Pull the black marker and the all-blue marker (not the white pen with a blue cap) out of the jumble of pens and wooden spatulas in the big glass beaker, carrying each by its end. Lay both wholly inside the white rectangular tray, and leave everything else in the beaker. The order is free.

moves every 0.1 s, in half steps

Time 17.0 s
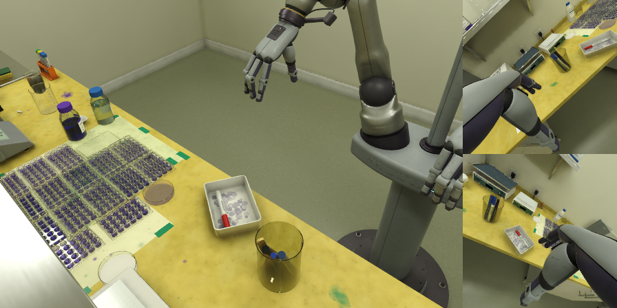C540 R517614453499600501419500441106t516488636i528615637m506616638r482616634 L592624372501600501581499559106t517512636i528385637m505384638r482384634

hold
Rm500498500
Rm500480500r501490502
Rm500458495r504459498
Rm500437476r506432479
Rm500443462r505434459
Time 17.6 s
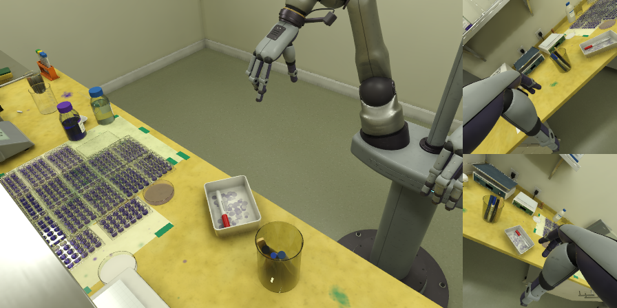C540 R517614453499600501419500441088t516488636i528615637m505570631r486572631 L592624372501600501581499559106t517512636i528385637m505384638r482384634

Rm500467468r503462465
Rr501485476
Rr500495488
Ri500499500r500497493
R499502493t500506501i499494501m500499499 L505500494
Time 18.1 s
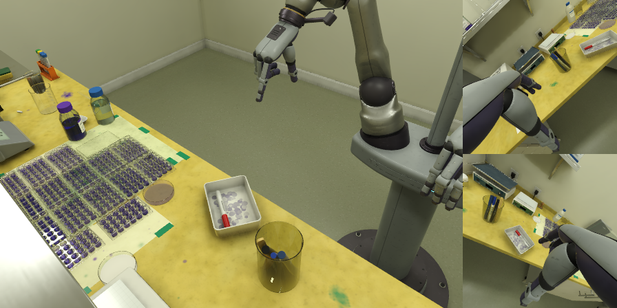C540 R517614452499600501419500441072t517488636i528614637m505537599r489531589 L592624372501600501581499559106t517512636i528385637m505384638r482384634

R498504478498500501500t500511501i499489501 L515500486
R497508457495498504500t500513501i499487501 L526500472
R494514434492498506500t500512500i499489500 L541500458
R493518412491498507500t500511500i499490500 L549500449
R494520404491496507500t500511500i499490500 L549500449
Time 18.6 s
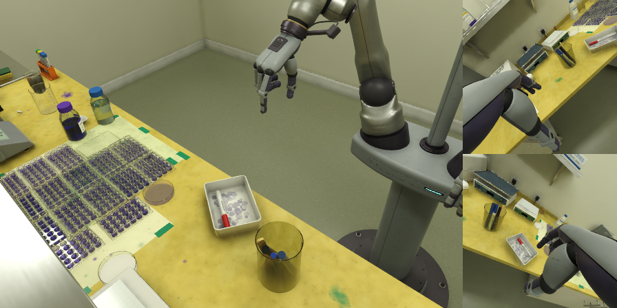C540 R516616438496600496420494440045t517506637i527597639m506536598r489531589 L601624364500600501581499559106t517512636i528385637m506384638r482384634

R493522399491496507500t500512500i499490500 L542500457
R491520398489496509500t500510500i499490500 L531500468
R491520398487496510500t500510500i499489500 L516500482
R491522398489498509500t500509500i499487500 L507500492
R490520402489498509500t500509500i500493500
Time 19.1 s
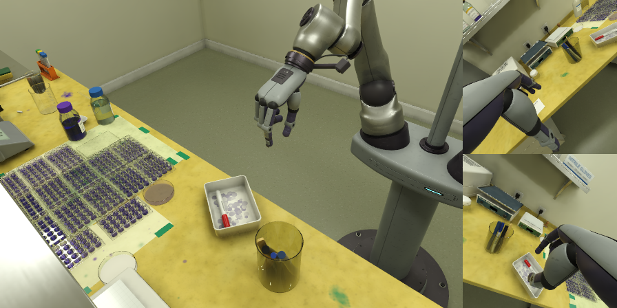C540 R514622409489598487423483439020t517522637i525579639m505536598r489531589 L608624356500600501581499559106t517512636i528385637m505384638r482384634

R490520399489496509500t500501500
R491520398487496510500t501508498i499487497m500499498r500499498
R491520398487496510500t500502500i500497500m500501500r500500499
R490520399489498509500t500505499i500494499m500501500
R490520399489498509500t501514497i499488496m500499496r500499496
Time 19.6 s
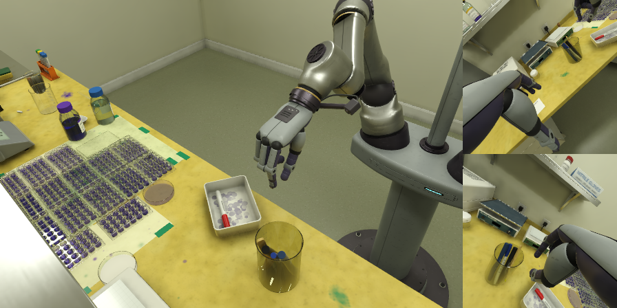C540 R512628381482596477427471438008t517529636i524570638m506537598r489530587 L608624356501600501581499559106t517512636i528385637m506384638r482384634

R490522402489496509500t499500500i500503500m500500501r500500501
R490522409491498507500t499496501
R492520415492498506500
R492522418494498505500
R493520432
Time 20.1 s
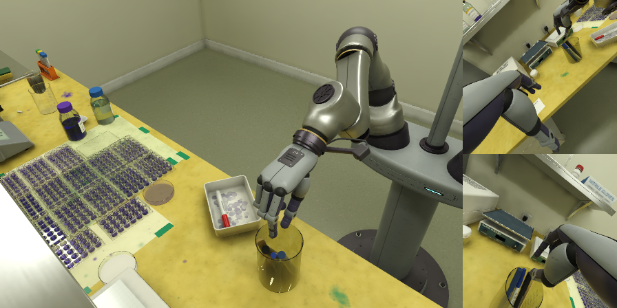C540 R510635355478593470430463439009t516530636i524573638m505537599r489530588 L608624356501600501581499559106t517512636i528385637m505384638r482384634

R496512455497500502500
R497504477
R497502492
hold
hold
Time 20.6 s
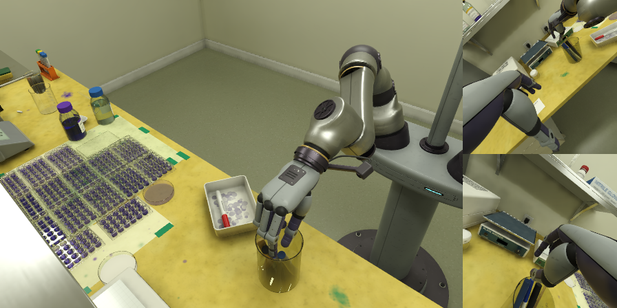C540 R509637349477592469431462439009t516529637i524573638m505537599r489530588 L608624356500600501581499559106t517512636i528385637m505384638r482384634

hold
hold
R498504501
R497508500
R497510500
R499512498
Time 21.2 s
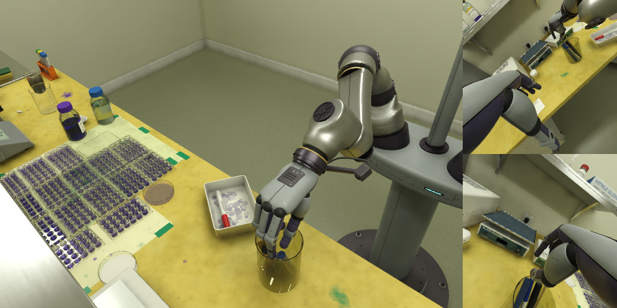C540 R509638349477592469430462439009t516529637i524573638m506537599r489530588 L608624356500600501581499559106t517512636i528385637m505384638r482384634

R499512498
R499512498
R500512500
R500512500
R500510500
